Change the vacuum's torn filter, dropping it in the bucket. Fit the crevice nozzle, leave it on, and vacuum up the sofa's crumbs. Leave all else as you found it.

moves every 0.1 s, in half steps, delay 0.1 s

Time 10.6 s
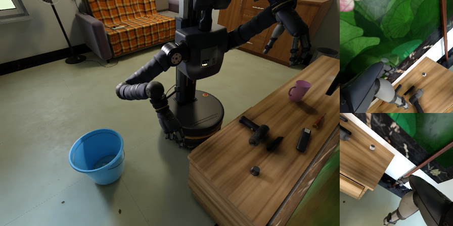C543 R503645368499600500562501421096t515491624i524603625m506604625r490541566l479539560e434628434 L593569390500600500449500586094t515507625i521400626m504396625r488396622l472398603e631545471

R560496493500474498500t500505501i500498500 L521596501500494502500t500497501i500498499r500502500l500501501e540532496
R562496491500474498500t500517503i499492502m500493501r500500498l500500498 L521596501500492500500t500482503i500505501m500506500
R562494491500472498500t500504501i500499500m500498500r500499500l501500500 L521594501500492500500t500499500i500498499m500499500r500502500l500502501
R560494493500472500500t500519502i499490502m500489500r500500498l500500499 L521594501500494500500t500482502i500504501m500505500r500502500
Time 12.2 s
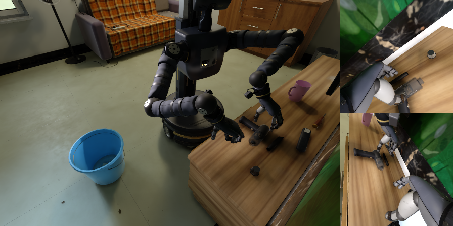C543 R557641361499600500600501494072t515504625i524593626m506590625r490540566l479539559e481632402 L610655390500600500432500574071t515493625i521405627m504408625r488406621l472405607e648580462

Rt500497499i500500499m500503500r500500501l500500501 L500504502
R498500500
Rt500494500
hold
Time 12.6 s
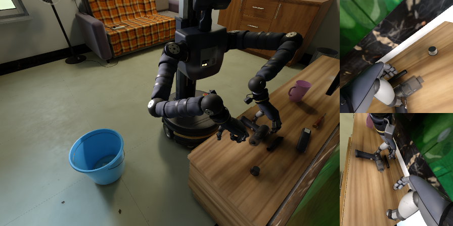C543 R558641361500600500600500495073t515504624i524592625m506592625r490540566l479539560e481632402 L611657390500600500432500573076t515498625i521407625m504407625r488406621l472405607e648580462

L500504500
L507540502500498500500t500501500
L512576505500496500500
L509578504500496500500e498540490
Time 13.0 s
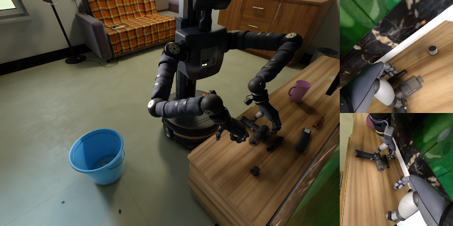C543 R558641361500600500600500495075t515502625i524592625m506592625r490540566l479539560e481632402 L612663391500600500431500572077t515499624i521407625m504407625r488406621l472405607e649586461

L504562501e498542492
L502552501e506552499
L502546501e504546499
L502526501
